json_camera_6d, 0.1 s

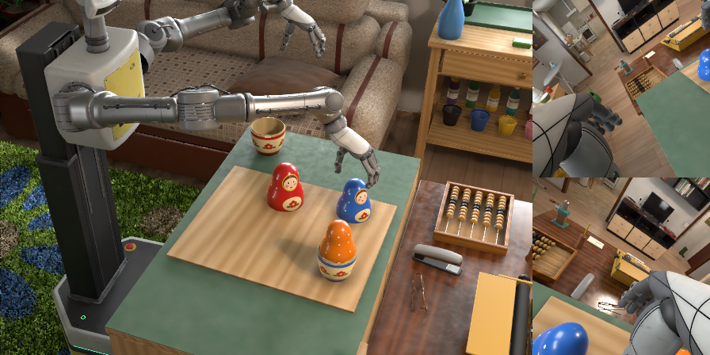R 247 -10 1838, 1 80 60, 84 32 -44, 85, tips 10 0 134, 25 101 136, 7 102 136, -11 102 131. L 111 -408 2141, 0 79 61, -96 -17 23, 104, tips 9 10 133, 25 -112 135, 6 -113 135, -11 -113 131. Base. Camera 1297, -1 -79 -61
{"right": {"position": [0.247, -0.010, 1.838], "rotation": [0.543, -0.509, 0.668, 0.840, 0.323, -0.436], "gripper": 0.085, "thumb": [0.010, 0.000, 0.134], "index": [0.025, 0.101, 0.136], "middle": [0.007, 0.102, 0.136], "ring": [-0.011, 0.102, 0.131]}, "left": {"position": [0.111, -0.408, 2.141], "rotation": [-0.287, 0.584, -0.759, -0.958, -0.173, 0.229], "gripper": 0.104, "thumb": [0.009, 0.010, 0.133], "index": [0.025, -0.112, 0.135], "middle": [0.006, -0.113, 0.135], "ring": [-0.011, -0.113, 0.131]}, "base": [0.000, 0.000, 0.000]}

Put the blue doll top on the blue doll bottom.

{"right": {"position": [0.259, -0.022, 1.878], "rotation": [0.468, -0.539, 0.700, 0.884, 0.283, -0.372], "gripper": 0.086, "thumb": [0.011, 0.000, 0.134], "index": [0.025, 0.101, 0.135], "middle": [0.007, 0.101, 0.136], "ring": [-0.011, 0.102, 0.131]}, "left": {"position": [0.111, -0.408, 2.141], "rotation": [-0.287, 0.583, -0.760, -0.958, -0.174, 0.228], "gripper": 0.104, "thumb": [0.009, 0.010, 0.133], "index": [0.025, -0.112, 0.135], "middle": [0.006, -0.113, 0.135], "ring": [-0.011, -0.113, 0.131]}, "base": [0.000, 0.000, 0.001]}
